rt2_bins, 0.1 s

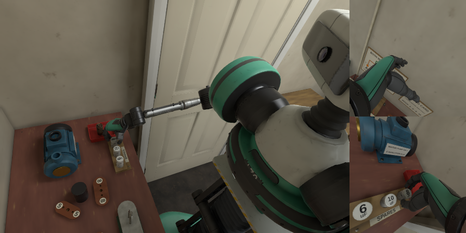R 339 -467 909, 0 1 -100, 73 -68 -1, 36, tips 16 21 124, 23 73 125, 7 72 125, -10 40 66, -22 39 59. L 504 163 1429, 70 -65 -30, -69 -71 -8, 96, tips 15 12 123, 21 -106 124, 4 -106 125, -13 -107 122, -28 -104 102. Base. Camera 419 119 1671, -39 -61 -69, -91 38 18

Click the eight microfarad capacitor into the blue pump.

0 128 128 126 128 128 128 195 128 124 128 128 131 128 128 132 128 128 128 128 128 128 128 128 128 128 128 128 128 0 128 128 128 128 128 128 128 128 128 128 128 128 128 128 128 128 128 128
